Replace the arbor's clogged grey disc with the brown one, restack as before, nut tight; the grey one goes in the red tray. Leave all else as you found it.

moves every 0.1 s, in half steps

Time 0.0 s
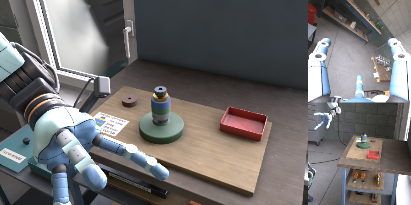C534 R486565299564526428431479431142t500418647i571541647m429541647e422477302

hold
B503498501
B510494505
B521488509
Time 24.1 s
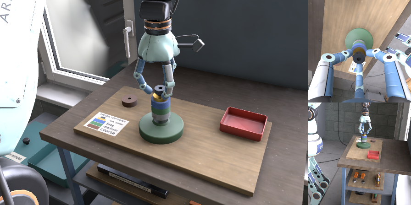C534 R502583393500600500441500419038t500473647i523513646m477513647e475470328

R500500500502588500500
R500500500500606500500
R500500500500610502500
R500500500502610500500
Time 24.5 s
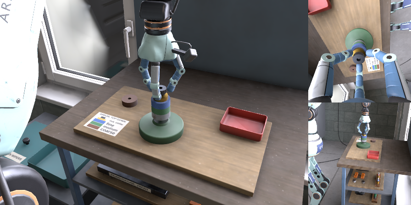C534 R501583393500600500402500479038t500473647i523513646m477513647e475470328

R500500500500612500500
R500498500500612500500
R500500500500610500500
R500500500502610500500
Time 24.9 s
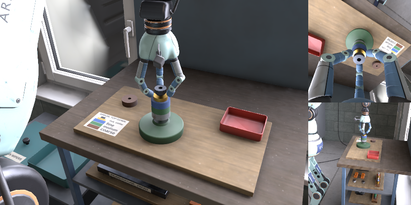C534 R502583393500600500419500559038t500473647i523513646m477513647e475470328

R500500500502610500500
R500500500500612500500
R500500500500610500500
R500500500502610500500
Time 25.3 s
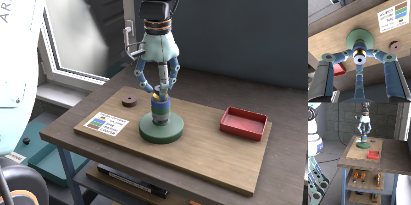C534 R502583393500600500489500599038t500473647i523513646m477513647e475470328

R500500500502610500500
R500500500500612500500
R500500500500610500500
R500500500502610500500
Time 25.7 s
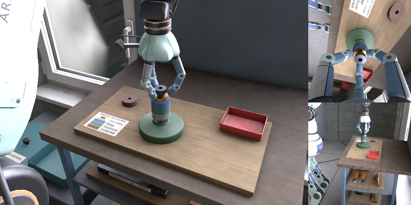C534 R502583393500600500558500581038t500473647i523513646m477513647e475470328

R500500500502612500500
R500500500502610500500
R500500500502610500500
R500500500500610500500
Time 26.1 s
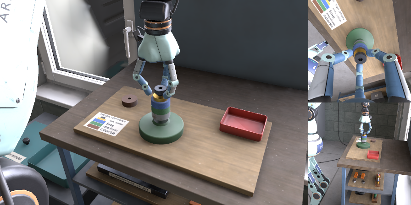C534 R501583393500600500599500511038t500473647i523513646m477513647e475470328

R500500500500610500500t500506500i496498500m505498500
R500500500502610500500
R500500500502602500500t500506500i496498500m505498500
R500500500500564500500t500506500i496498500m505497500
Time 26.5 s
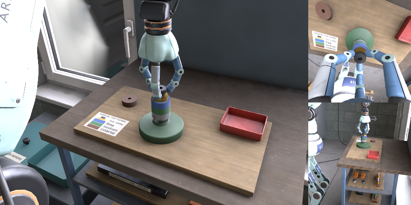C534 R502583393500600500575500434030t500478647i521512647m480512647e475470328

Rt500501500i500501500m504497500
Ri500501500m505497500
R500500500500500500500t500506497i493497497m505497497
Rt500513495i486491494m511493494
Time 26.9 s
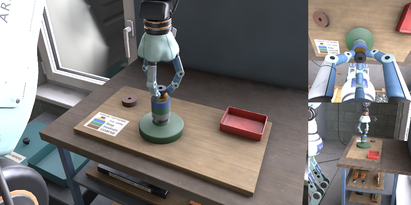C534 R501583393500600500561500421026t500479647i520512647m484510647e475470328

R500500500500492500500t500515494i483490492m514492492
R500500500500454500500i485490492
R500500500500412500500
R500498500500392500500m514492492
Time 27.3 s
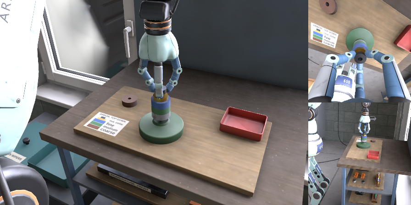C534 R501583393500600500589500455024t500481647i519512646m484510647e475470328

R500498500500390500500t500514493i483488491m516490490
R500500500498390500500t500516493i482486490m519489489
R500498500498390500500t500517492i480485489m520488488
R500498502500390500500m520489488
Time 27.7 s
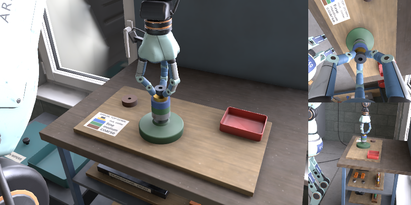C534 R502583393500600500593500536024t500481647i518512646m484510646e475470328

R498498502500390500500i481485488
R498498502500390500500
R498500502498390500500
R498498500498388500500
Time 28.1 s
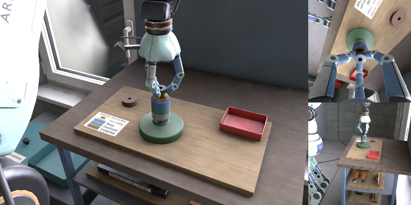C534 R502583393500600500536500593024t500481647i518512646m483509647e475470328

R496498499500390500500
R496498499500390500500
R496498499498390500500i483484489m522490487
R496498499498390500500
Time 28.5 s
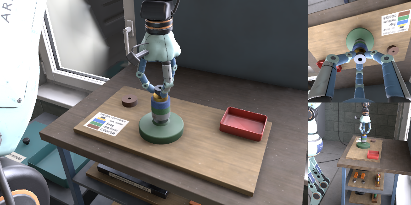C534 R502583393500600500454500589024t500481647i518512646m483509647e475470328

R494498499498390500500
R494498497498390500500
R494498497498390502500
R496498497500390502500
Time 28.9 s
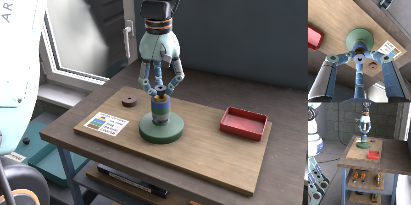C534 R502583394500600500404500526024t500480647i518511646m483509646e475470328

R497500495500390500500
R497498495498390500500
R497498495498388500500
R497500495500390500500
